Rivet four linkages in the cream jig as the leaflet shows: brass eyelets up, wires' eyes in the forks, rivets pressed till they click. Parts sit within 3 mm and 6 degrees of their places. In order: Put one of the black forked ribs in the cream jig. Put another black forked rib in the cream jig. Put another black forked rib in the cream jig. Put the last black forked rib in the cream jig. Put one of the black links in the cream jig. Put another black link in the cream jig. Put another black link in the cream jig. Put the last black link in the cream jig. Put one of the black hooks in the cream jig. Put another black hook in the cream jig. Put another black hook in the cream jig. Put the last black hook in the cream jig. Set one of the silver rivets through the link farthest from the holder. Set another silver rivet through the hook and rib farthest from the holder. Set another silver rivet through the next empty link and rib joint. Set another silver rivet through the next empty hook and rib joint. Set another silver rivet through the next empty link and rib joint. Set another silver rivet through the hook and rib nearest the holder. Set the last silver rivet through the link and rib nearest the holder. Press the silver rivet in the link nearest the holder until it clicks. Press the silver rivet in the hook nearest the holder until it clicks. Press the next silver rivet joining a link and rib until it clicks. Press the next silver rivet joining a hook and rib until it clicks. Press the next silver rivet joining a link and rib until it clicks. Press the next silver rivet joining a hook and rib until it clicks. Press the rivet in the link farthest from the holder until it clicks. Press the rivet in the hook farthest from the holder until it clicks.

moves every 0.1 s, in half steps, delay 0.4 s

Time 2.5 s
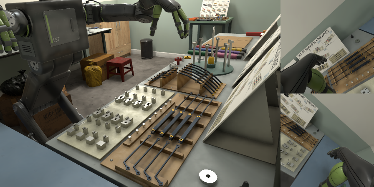C525 R414521377501600501584500445096t515488623i521606624m504606625r487607622l472604602e324505392 L520531438501600500416500555096t515512623i521394624m504394625r487393622l472396602e502519520

Li502500500m501500500r500546492l502524507
Lm502500500r502561468l506556494
Li502500500r503551450l507562465
Lr502523454l505539452
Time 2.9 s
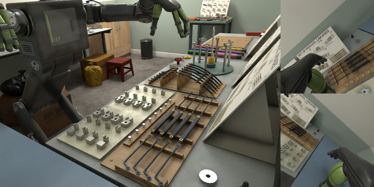C525 R414521378500600501584500445096t515488623i521606624m504606625r487607622l472604602e324505392 L520531439500600500416500554096t515512623i521394624m504394625r487393622l472396602e502519520

Lr501505474l501510465
L499498502l500498486
Lr500499497
Ll501500498
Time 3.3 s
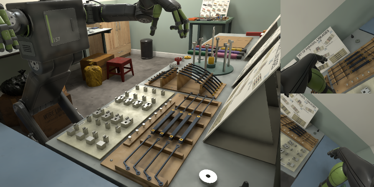C525 R414521378501600501584500445096t515488623i521606624m504606625r487607622l472604602e324505392 L520531439500600500416500554096t515512623i523395624m506394625r489455593l477450597e502519520

Ri501500500r500487501l500497502 Lr500500499
Ri502500500m501500500r500460494l502476507
Rm502500500r502439468l506444494 Ll500500499
Ri502500500m502500500r503448451l507438465
Rr502474452l505460454
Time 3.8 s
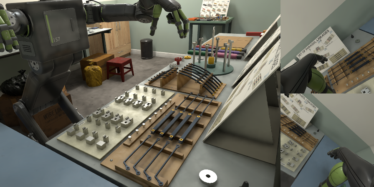C525 R414521378500600501584500445096t515488623i521606624m504606625r487607622l472604602e324505392 L520531438500600500416500554096t515512623i524395624m506394625r490460567l478460561e502519520

Rr501495473l502489463
Rr500500490l500500487
Rl501500497
R500498500r500500499l501500498
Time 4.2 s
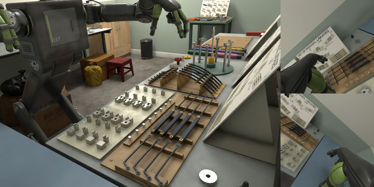C525 R414521378500600501584500445096t515488623i523605624m506606625r489546594l477550597e324505392 L520531438500600500416500554096t515512623i524395624m506394625r490460566l479461560e502519520

R502502497502502497500l501500498
R507508488506504494500
R512516479509506493500l500501499
R519524472512510491500
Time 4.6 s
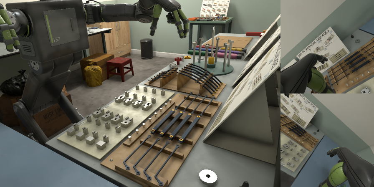C525 R414521378501600501584500445096t515488623i524605624m506606625r490540567l479538562e324505392 L520531438500600500416500554096t515512623i524395624m506394625r490460566l478461560e502519520

R527532467516510489500e524550479
R538542464516510489500e530564476
R551552465518510490500e544568473
R564562471520510491500e558564474
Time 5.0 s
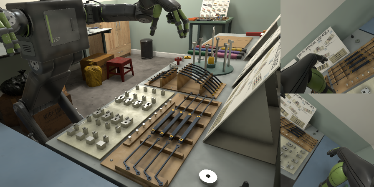C525 R415523375504600505582499443096t515488623i524605624m506606625r490540566l479538560e325509391 L520531438500600500416500554096t515512623i524395624m506394625r490460566l478461560e502519520

R580566480518508492500e568564475
R594572491516506496500e583564477
R609572504513502498500e597558481
R619570520509500501500e604544485
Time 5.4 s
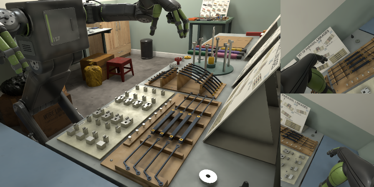C525 R424533367513598518577501436096t515488623i524605624m506606625r490540566l479539560e333522386 L520531438500600500416500554096t515512623i524395624m506394625r490460566l478461560e502519520

R624564534504498505500e612534492
R627556548499494506500e618522498
R627546557493492508500e618508505
R619536562486492508500e617496511
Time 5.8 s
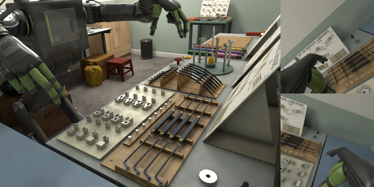C525 R444549364516594530575508434096t515488623i524605624m506606625r490540566l479539560e351536381 L520531438500600500416500554096t515512623i524395624m506394625r490460566l478461560e502519520

R610524566482490508500e613488518
R598516563478490506500e601484523
R586508558476492505500e590478525
R573502553477492503500e575478526
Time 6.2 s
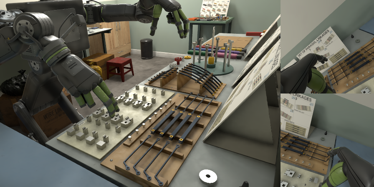C525 R471563373510594531577513437096t515488623i524605624m506606625r490540566l479539560e376540380 L520531438500600500416500554096t515512623i524395624m506394625r490460566l478461560e502519520

R559496545478492501500e566476526
R547494535481494500500e549480522
R533492527484496500500e540482519
R521494519488498500500e527486514
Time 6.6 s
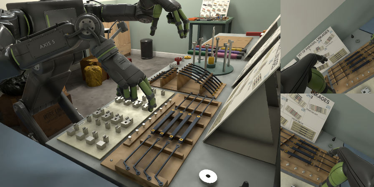C525 R494568386502599517581508441096t515488623i524605624m506606625r490540566l479539560e398537385 L520531438500600500416500554096t515512623i524395624m506394625r490460566l478461560e502519520

R510496511e514496508
hold
hold
hold
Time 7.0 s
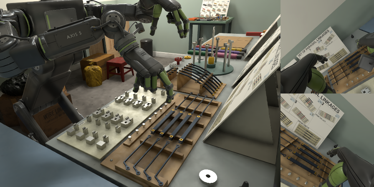C525 R505567393500600503583501445096t515488623i524605624m506606625r490540566l479539560e409532389 L520531439500600500416500554096t515512623i524395624m506394625r490460566l478461560e502519520

hold
hold
R496496502
R496494502
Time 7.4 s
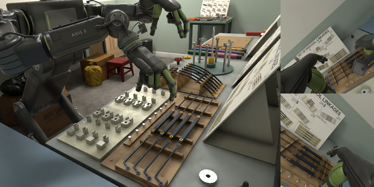C525 R506567394500600500583500445096t515488623i524605624m506606625r490540566l479539560e411531390 L520531438500600500416500554096t515512623i524395624m506394625r490460566l478461560e502519520

hold
hold
hold
R502502501t500510501i500486501m500489500 L499502506t500490501i500514501m500511500
R506504501t500512501i500485501m500488500 L500506512t500488501i500515501m500512500
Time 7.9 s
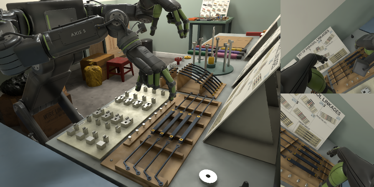C525 R506567394501600501583500445096t515488623i524605624m506606625r490540566l479539560e411531390 L520531438500600500416500554096t515512623i524395624m506394625r490460566l478461560e502519520

R511508502498498499500t500513501i500487500m500488500 L501512517t500487501i500513500m500512500
R515510502t500512500i500489500m500488500 L504516521t500488500i500511500m500512500
R520514502499500497500t500513500i500488500m500488500 L504522525t500487500i500512500m500512500
R522518502t500512500i500488500m500488500 L505526531t500488500i500512500m500512500
R525522501t500512500i500489500m500488500 L505530535t500488500i500511500m500512500
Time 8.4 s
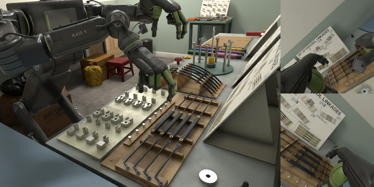C525 R507567394501600501584500445081t515498624i524592626m506596625r490540566l479539560e411531391 L520533440500600500416500554081t515502624i524408626m506404625r490460566l478461560e503520521

R530522501498500499500t500511500i500488500m500488500 L505534538t500489500i500512500m500512500
R532524501497500498500t500510500i500488500m500488500 L506536541t500490500i500512500m500512500
R533528499t500509500i500492500m500488500 L506536541t500491500i500512500m500512500
R533528499499500497500t500510500i500494500m500495500 L505536538t500490500i500506500m500511500
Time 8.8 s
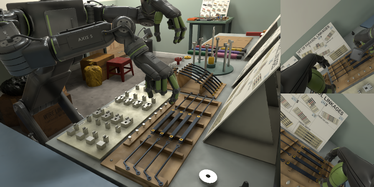C525 R512572394502600500584499445053t515512624i524578625m506582625r490540566l479539560e414533393 L522538445501600500416500554053t515488624i524422625m506418625r490460566l478461560e504524526

R535526500t500508500m500494500 L505536538t500490500i500504500m500505500
R533526499499500497500t500504500 L505536538t500496500m500504500
R533528499498500496500t500503499i500497499m500497499 L505534538t500498500m500501500
R531528500t501513496i499492498m500493497r500500498l500500498 L505532535t500493498i499505499m500506498r500500499l500500499
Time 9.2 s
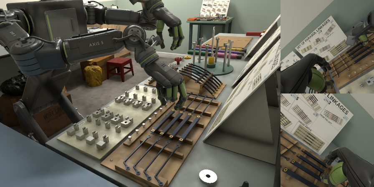C525 R519578393502600499584498445028t515524625i524566626m506567626r490540566l479539560e420535398 L523546454501600500416501554027t515476625i524436626m506433626r490460566l478461560e506530535

R528526500t500501500i499500500m500499500r501500500l500500499 L503528530t500499500i500501500m500501500r500499500
R523522500i500502501r500500501 L502522524t500499500r500500501
R519520500498500499500r500500501l500500501 L502516520r500500501l501500500
R513518498498500496500 L501512514i500499500
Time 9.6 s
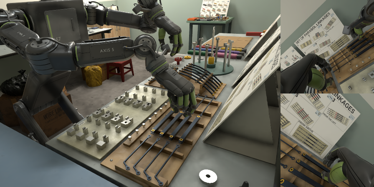C525 R527584393504600498584496445017t515530624i524562625m506563625r490540566l479539560e426537405 L525555462500600500416500554017t515470625i524438626m506438626r490460566l478461560e506536545

R509516501 L498508511
R503512499 L497502505500498500500
R502506501
R498502499
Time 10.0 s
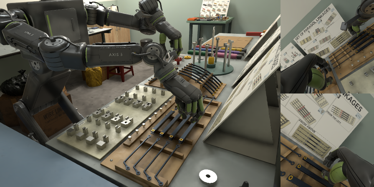C525 R532590392504600497584495446016t515531624i524562626m506562625r490540566l479539559e432537413 L526560467500600500416500555013t515468624i524439626m506439625r490460566l479461559e505539552

hold
hold
hold
hold
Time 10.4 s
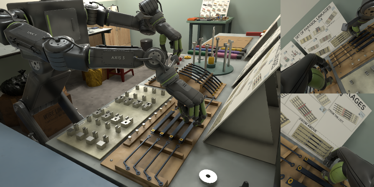C525 R534593392505600497584494446016t515531624i524562626m506562625r490540566l478539560e434538416 L526561468500600500416500554014t515468624i524439625m506439625r490460566l479461559e505540553

R494496499 L497496498
Le502494501
L496496500
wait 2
R495502497498502499500
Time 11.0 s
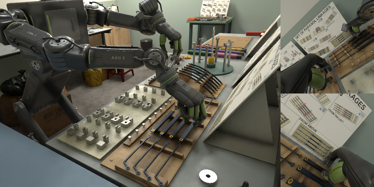C525 R534593392505600497584494446016t515531624i524562626m506562625r490540566l478539560e434538416 L526561468500600500416500554014t515468624i524439625m506439625r490460566l479461559e505540553

R494508494
R496516495
R498520499
R496520502
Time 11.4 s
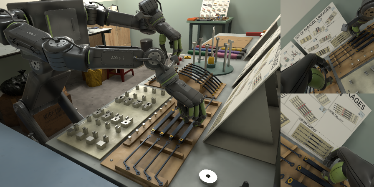C525 R533593392505600497584494446016t515531624i524562626m506562625r490540566l478539560e434538416 L526560468500600500416500554014t515468624i524439625m506439625r490460566l479461559e505539553

R496516502
R496508500
hold
hold
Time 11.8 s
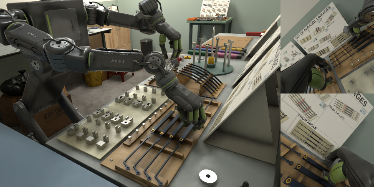C525 R533596391506600496583493445016t515531624i524562626m506562625r490540566l478539560e434540417 L526560468500600500416500554014t515468624i524439625m506439625r490460566l479461559e505539553

hold
Rt500505500i500494500m500495500
hold
Rt500505500i500493500m500495500
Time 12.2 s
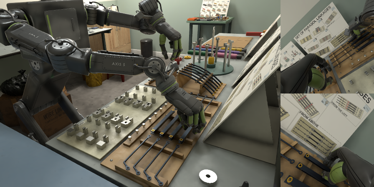C525 R533599391506600496583493445016t515531624i524562626m506562625r490540566l478539560e435541418 L526560468500600500416500554014t515468624i524439625m506439625r490460566l479461559e505539553

Rt500500499i500497500
Rt500506498i499496498m500498498r500500499l500500499
Rt501512496i499495497m500496497r500500497l501500498
Rt502516495i499493497m500494497l501501497
Rr500500497
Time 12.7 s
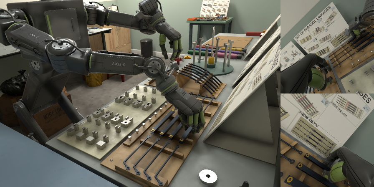C525 R533599391506600496583493445009t515534625i524558626m506559626r490540566l478539560e435541418 L526560468500600500416500554014t515468624i524439625m506439625r490460566l479461559e505539553

R496490502r500500497l501500497
R496478502r500500497l500500498
R490466506r500500497l500500498
R476462513r500500497l500500498e476490455
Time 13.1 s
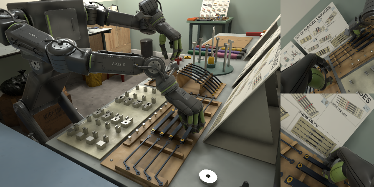C525 R533599391506600496583493445007t515535624i524557625m506558625r490540564l479539558e435541418 L526560468500600500416500554014t515468624i524439625m506439625r490460566l479461559e505539553

R458468524e458498442
R438478538r500501497l500501498
R426486547
R414494554
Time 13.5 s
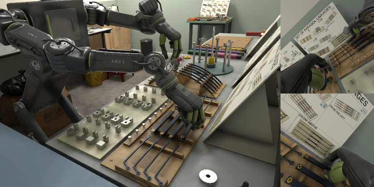C525 R533595392506600496583493445007t515535624i525557625m506558625r490540561l479540555e433540415 L526560468500600500416500554014t515468624i524439625m506439625r490460566l479461559e505539553

R410496558i498493497r499501499l500501499e441516455
R406498560e445514463
R408498561e452512471
R408500561502500501500i498493498r500501499l500501499e456512476
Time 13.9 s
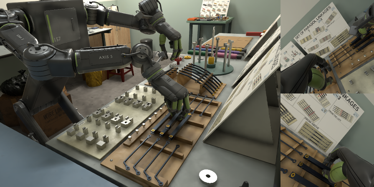C525 R522590399506600496583492445007t515535624i525557625m506558625r490541558l479540552e422542402 L526560468500600500416500554014t515468624i524439625m506439625r490460566l479461559e505539553

R409500560e460514481
R407500559e464514486
R409498560e468514490
R409500560e475516495
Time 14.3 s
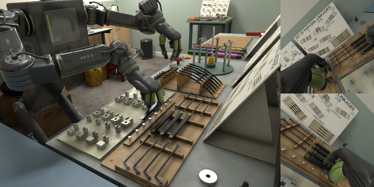C525 R502590412506600495583492445007t515535624i524557625m506558625r490542557l478541552e409545393 L526560468500600500416500554014t515468624i524439625m506439625r490460566l479461559e505539553

R409500560e480516498
R415504557e484520500
R426510549e488522504
R449518535502500501500e491522507
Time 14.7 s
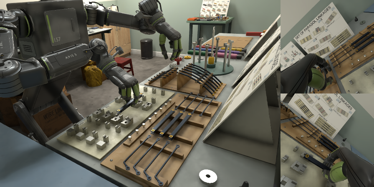C525 R483590425507600496583492445007t515535624i524557626m506558625r490542556l478542551e401548390 L526560468500600500416500554014t515468624i524439625m506439625r490460566l479461559e505539553

R469520521e492516505
R488512509
R495504504
hold
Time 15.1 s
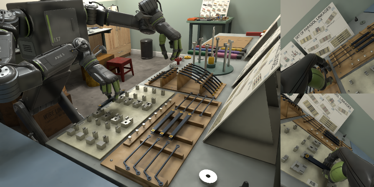C525 R465591437506600496583492445007t515535624i524557626m506558625r490542556l478542551e397552390 L526560468500600500416500554014t515468624i524439625m506439625r490460566l479461559e505539553

L497498501
hold
hold
R502498501
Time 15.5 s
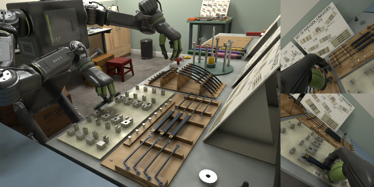C525 R461594439506600496583493445007t515535624i524557626m506558625r490542556l478542551e396554390 L526560468500600500416500554014t515468624i524439625m506439625r490460566l479461559e505539553

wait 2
R500500500
R503504499499502502500
R504508500499504502500
R503510502
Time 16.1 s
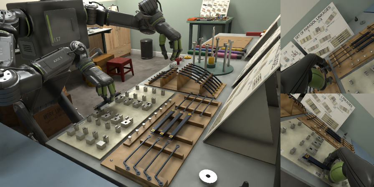C525 R461594440506600496583493445007t515535624i524557626m506558625r490542556l478542551e396554391 L526560468500600500416500554014t515468624i524439625m506439625r490460566l479461559e505539553

R500510500500502500500
R497512501
R497514501
R501510503
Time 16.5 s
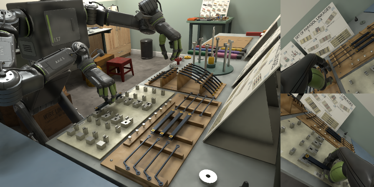C525 R462596440505600496582493444007t515535624i524557626m506558625r490542556l478542551e397555391 L526560468500600500416500554014t515468624i524439625m506439625r490460566l479461559e505539553

hold
R501502503
Rt503514495r500501500
hold
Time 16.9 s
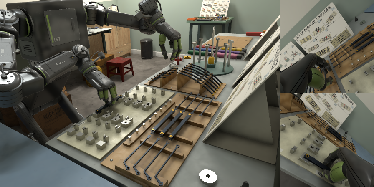C525 R462599440505600496582494443007t515535624i524557626m506557625r490542556l478542551e397556392 L525560468500600500416500554014t515468624i524439625m506439625r490460566l479461559e505539553

hold
Rt502507498i500497499m500497499
Rt499500500i500500501m500499500r500499500
Rt500498500i500502500m500502500
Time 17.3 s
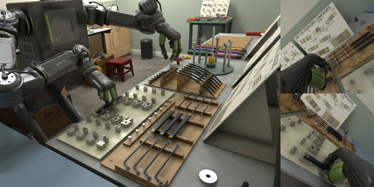C525 R462599440505600496582494443007t515535624i523556626m506557625r490543556l478542551e397557392 L525560468500600500416500554014t515468624i524439625m506439625r490460566l479461559e505539553

Rt500497500i500504500m500504500
hold
Ri500503500
Rt500499500
Rt501500500i500502500m500501500r500499503l500498503
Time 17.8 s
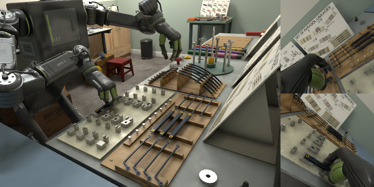C525 R462599440505600496582494443010t514532624i524558626m507558625r490542556l478542551e397557392 L526560468500600500416500554014t515468624i524439625m506439625r490460566l479461559e505539553

R499490502r500499504l500499503
R500478500m500501500r500497505l501498506
R506468494r500499506l501499503
R518464485
R541468471499500502500r500501503l500500502
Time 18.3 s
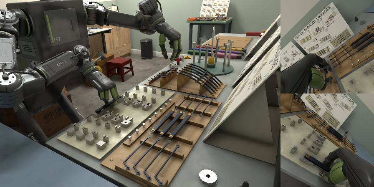C525 R462599440505600496582494443015t515531624i524561626m507561625r490542557l478542551e397557392 L526560468500600500416500554014t515468624i524439625m506439625r490460566l479461559e505539553

R566478456501498503500r500500502e517466491
R584486445r500500502
R587492440502500501500l500500502
R588496438502500501500
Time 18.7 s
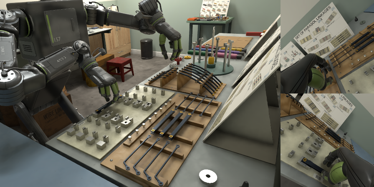C525 R464593439505600496582494443016t515531624i524563626m507562625r490540563l478540556e399554392 L526560468500600500416500554014t515468624i524439625m506439625r490460566l479461559e505539553

R591498438502498501500
R590498439l501499501e537480513
R591498438500500500500
R591498438500500500500
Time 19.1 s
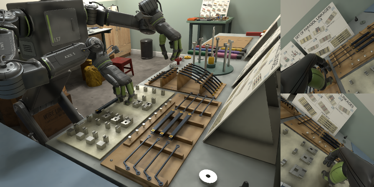C525 R481590427503600497582496444016t515531624i524563626m507562625r490540566l478540558e403549391 L526560468500600500416500554014t515468624i524439625m506439625r490460566l479461559e505539553

R590498439502498501500
R587498440
R583502442500500500500
R565508453500500500500
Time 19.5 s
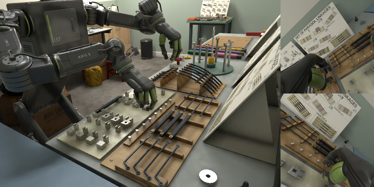C525 R501590414501600498583498444016t515531624i524563626m507562625r490540566l479539560e411545394 L526560468500600500416500554014t515468624i524439625m506439625r490460566l479461559e505539553

R544514468
R522512483
R506506494498500499500
R498500499
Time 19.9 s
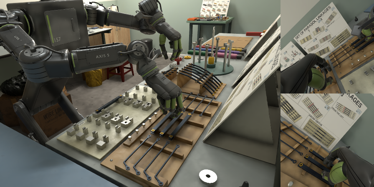C525 R520591401500600500583500445016t515531624i524563626m507562625r490540566l479539560e423541403 L526560468500600500416500554014t515468624i524439625m506439625r490460566l479461559e505539553

hold
hold
R498514499
R499528497500502500500
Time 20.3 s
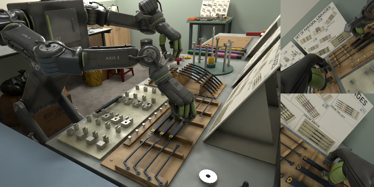C525 R527593396499600500583501445016t515531624i524563626m507562625r490540566l479539560e429540409 L526560468500600500416500554014t515468624i524439625m506439625r490460566l479461559e505539553

R498528499
R497516501
R497508501
hold
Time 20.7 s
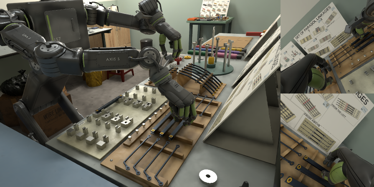C525 R527595396500600500583500445016t515531624i524563626m507562625r490540566l479539560e429541410 L526560468500600500416500554014t515468624i524439625m506439625r490460566l479461559e505539553

hold
hold
hold
hold
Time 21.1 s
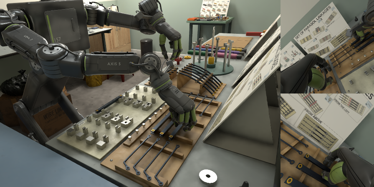C525 R527599396499600500583500444016t515531624i524563626m507562625r490540566l479539560e430543411 L526560468500600500416500554014t515468624i524439625m506439625r490460566l479461559e505539553

R496496500
hold
R496496500
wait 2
Rt500504500i500493499m500495500
hold
Rm500495500
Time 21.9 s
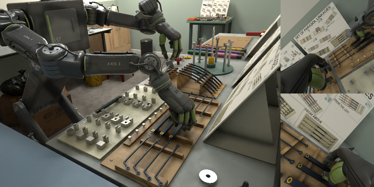C525 R527599395499600500583500444016t515531624i524563626m507562625r490540566l479539560e430543411 L526560468500600500416500554014t515468624i524439625m506439625r490460566l479461559e505539553

Rt500499500i499500500m500495500
Rt500501500i499500500m500499500
Rt500506498i499497499m499498498r500500499l500500499
Rt501513496i499494498m499497497r500500497l500500497
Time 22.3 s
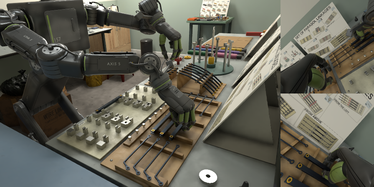C525 R527599395499600500583500444010t515533624i524558625m507559625r490540566l479539560e430543411 L526560468500600500416500554014t515468624i524439625m506439625r490460566l479461559e505539553

Rt501515495i499493498m499494497l501500497
R497496501r500500497
R497486501r500500497l501501497e501488498
R495472501t501512496i499493497r500500497
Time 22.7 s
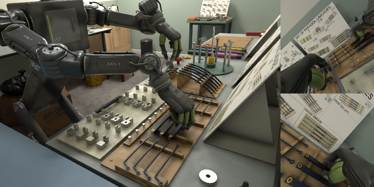C525 R527599395499600500583500444008t515533624i523557625m506557625r490540566l479539559e430543411 L526560468500600500416500554014t515468624i524439625m506439625r490460566l479461559e505539553

R485464505r500500497
R472462516r500500497l500500498
R449470530
R429480544r500501497l500500498
